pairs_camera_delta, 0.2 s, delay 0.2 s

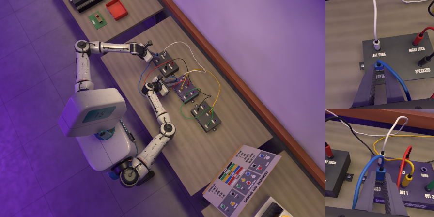R 87 -180 1504, 69 -24 68, 56 78 -28, 17. L -43 -368 1564, 50 -2 87, 55 78 -30, 17. Base. Camera 1459, -6 -31 -95

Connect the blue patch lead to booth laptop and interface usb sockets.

R: position x=+0 y=+2 z=+4 rotation rx=-0.7 ry=-0.7 rz=+0.3 grip=-17 | L: position x=+1 y=+5 z=+14 rotation rx=-0.4 ry=-0.8 rz=+0.2 grip=-17
